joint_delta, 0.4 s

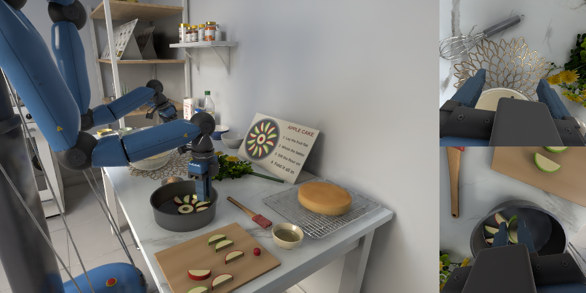R joints -9 8 95 0 -103 49, 481 -149 90, 0 -1 -100, -64 -77 0, 19. L joints 25 -8 122 0 -91 0, 420 377 156, 35 16 -92, 43 -90 0, 94. Torso joints 729. Base. Camera 382 -851 502, 20 92 -34, 98 -21 0

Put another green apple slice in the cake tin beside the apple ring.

R498498492504511505497 L500500500500500500500 B500500500
